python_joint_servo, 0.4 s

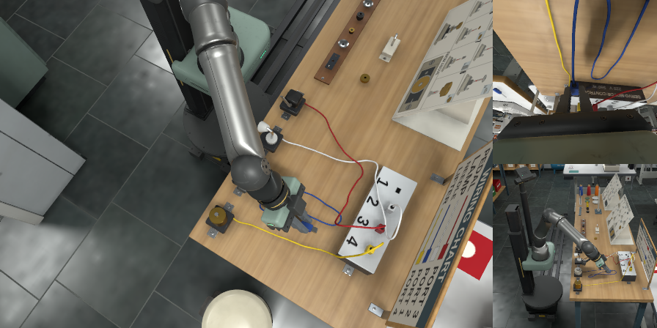R joints 49 28 6 81 31 47 108, 568 -403 90, 60 -1 -80, -14 98 -12, 15. Torso joints 300. Base. Camera 587 -573 942, -23 25 -94, 85 52 -7
arm.servo_j([0.864, 0.482, 0.102, 1.422, 0.533, 0.822, 1.890])
arm.gripper.move(0.015)
torso.move(0.300)
base.move(0.000, 0.000, 0.000)

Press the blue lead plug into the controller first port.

arm.servo_j([0.894, 0.330, 0.254, 1.604, 0.523, 0.706, 1.322])
arm.gripper.move(0.000)
